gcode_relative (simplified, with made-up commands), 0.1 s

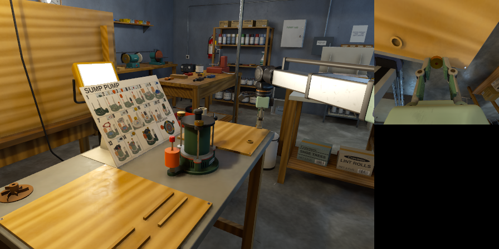R 630 -588 56, 0 0 -100, 31 -95 1, 26. Base. Camera 372 487 406, 49 -81 -32, -86 -52 2

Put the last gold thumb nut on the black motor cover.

G91 G1 X3.8 Y16.9 Z9.4 A0.1 B0.4 C3.8 S0.1
